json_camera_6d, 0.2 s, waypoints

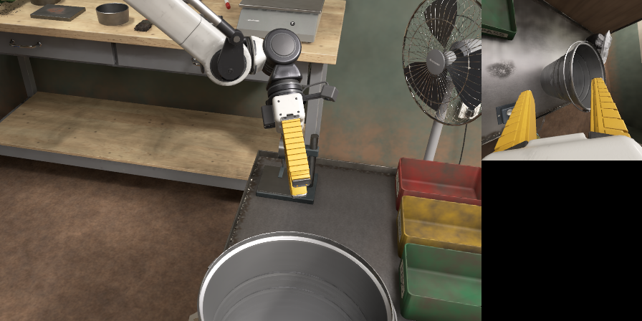R 104 55 879, 13 97 -21, -9 -20 -98, 111. Camera 835, 1 -82 -57
{"arm": {"position": [0.104, 0.055, 0.879], "rotation": [0.988, -0.143, -0.059, -0.087, -0.199, -0.976], "gripper": 0.111}}

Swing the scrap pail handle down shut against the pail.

{"arm": {"position": [0.102, 0.037, 0.886], "rotation": [0.989, -0.138, -0.058, -0.085, -0.200, -0.976], "gripper": 0.111}}
